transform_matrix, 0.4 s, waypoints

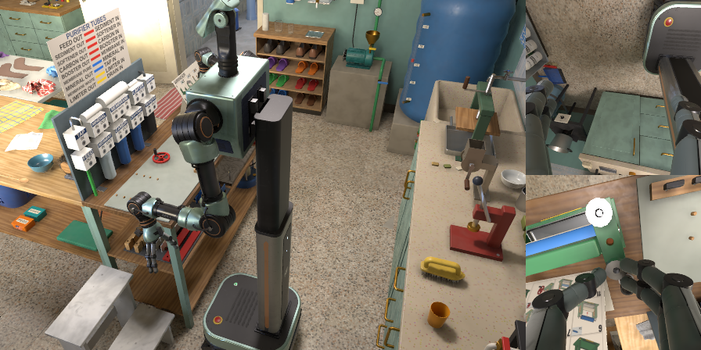R 482 -641 238, 0 0 -100, 13 99 0, 15, tips 0 -16 145, 12 15 146, -12 16 147. L 224 311 77, -36 17 -92, -5 -99 -16, 126, tips 0 75 145, 12 -74 147, -12 -74 147. Base. Camera -485 1157 1293, 27 -74 -62, -94 -34 -1
right matrix: -0.991 0.134 -0.001 0.482 0.134 0.991 -0.003 -0.641 0.001 -0.003 -1.000 0.238; gripper: 0.015; thumb: 0.000 -0.016 0.145; index: 0.012 0.015 0.146; middle: -0.012 0.016 0.147
left matrix: 0.930 -0.053 -0.363 0.224 0.009 -0.986 0.167 0.311 -0.367 -0.159 -0.917 0.077; gripper: 0.126; thumb: 0.000 0.075 0.145; index: 0.012 -0.074 0.147; middle: -0.012 -0.074 0.147
base: 0.000 0.000 0.000

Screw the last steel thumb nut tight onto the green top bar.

right matrix: -0.713 -0.701 -0.002 0.484 -0.701 0.713 -0.002 -0.640 0.003 0.000 -1.000 0.229; gripper: 0.016; thumb: 0.000 -0.018 0.146; index: 0.012 0.016 0.147; middle: -0.012 0.017 0.147
